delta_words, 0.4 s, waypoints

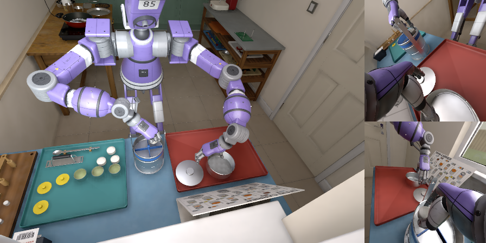R -61 723 555, 21 96 20, 83 -6 -56, 20, tips 15 23 124, 15 69 125, 6 45 63, -10 43 56. L 213 774 496, 18 98 0, 98 -18 2, 96, tips 15 12 123, 21 -106 124, 4 -106 125, -12 -107 121. Base. Camera 879, 7 73 68, 99 -10 0

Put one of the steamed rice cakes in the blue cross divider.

R down 26 tipaway 0 close 14t500502500i501498500m500499500r500500500 L right 0t500500500i500500500m500500500r500500500 B500500500
